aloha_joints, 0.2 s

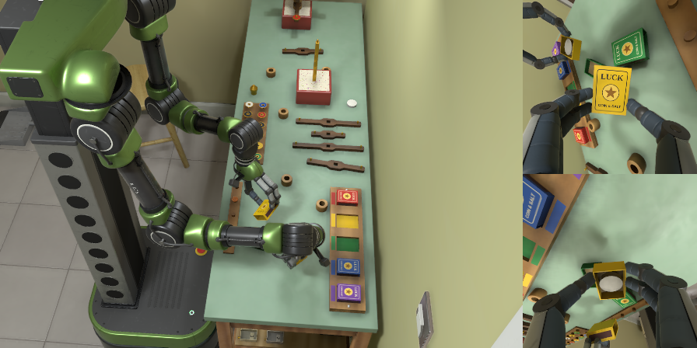R joints 11 9 98 40 -92 136, 520 -216 836, -18 18 -97, -71 -71 0, 38, tips 0 -28 145, 12 28 146, -12 28 146. L joints -36 -5 116 5 -111 2, 420 -49 849, 49 -44 -76, -65 40 -65, 43, tips 0 30 145, 12 -30 146, -12 -30 147. Torso joints 610. Base. Camera 477 -1094 2259, -4 63 -77, 100 7 0
[-0.631, -0.080, 2.025, 0.090, -1.931, 0.033, 0.34, 0.000, 0.030, 0.145, 0.012, -0.030, 0.146, -0.012, -0.030, 0.147, 0.197, 0.163, 1.707, 0.699, -1.600, 2.375, 0.30, 0.000, -0.028, 0.145, 0.012, 0.028, 0.146, -0.012, 0.028, 0.146, 0.610, 0.000, 0.000, 0.000]

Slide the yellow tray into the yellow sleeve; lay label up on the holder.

[-0.565, -0.108, 2.024, 0.359, -1.867, 0.404, 0.22, 0.000, 0.022, 0.143, 0.012, -0.022, 0.144, -0.012, -0.021, 0.145, 0.106, 0.185, 1.677, 0.708, -1.615, 2.345, 0.19, 0.000, -0.018, 0.143, 0.012, 0.020, 0.145, -0.012, 0.021, 0.144, 0.610, 0.000, 0.000, 0.000]
